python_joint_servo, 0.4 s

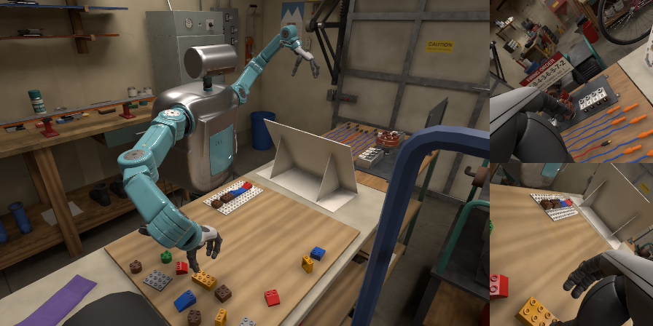R joints 84 72 -73 46 120 -103 -107, 419 -561 95, 0 1 -100, 10 100 1, 44, tips 15 17 124, 24 76 125, 6 76 125. L joints 40 108 13 99 109 -94 12, 347 478 408, 0 0 -100, -100 0 0, 96, tips 15 12 123, 21 -106 124, 4 -106 125. Torso joints 292. Base. Camera 760 -1003 657, -40 80 -45, 89 46 1
right.servo_j([1.474, 1.257, -1.272, 0.806, 2.090, -1.796, -1.860])
right.gripper.move(0.044)
right.move_thumb(0.015, 0.017, 0.124)
right.move_index(0.024, 0.076, 0.125)
right.move_middle(0.006, 0.076, 0.125)
left.servo_j([0.700, 1.891, 0.220, 1.720, 1.907, -1.643, 0.211])
left.gripper.move(0.096)
left.move_thumb(0.015, 0.012, 0.123)
left.move_index(0.021, -0.106, 0.124)
left.move_middle(0.004, -0.106, 0.125)
torso.move(0.292)
base.move(0.000, 0.000, 0.000)

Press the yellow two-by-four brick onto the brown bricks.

right.servo_j([1.448, 1.254, -1.273, 0.805, 2.089, -1.765, -1.876])
